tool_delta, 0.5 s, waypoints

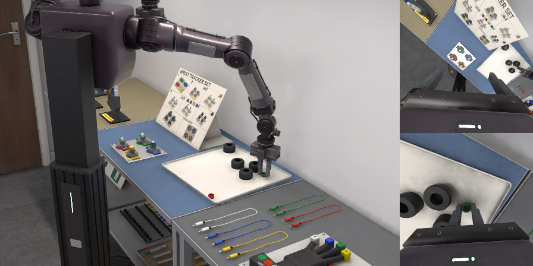R 258 950 1872, 0 100 0, 86 0 -52, 22. L -207 469 2189, 0 100 0, 94 0 -34, 110. Base. Camera 971, 0 38 92, 100 0 0

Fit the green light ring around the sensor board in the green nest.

R500455439500500498478 L500500500 B500500500
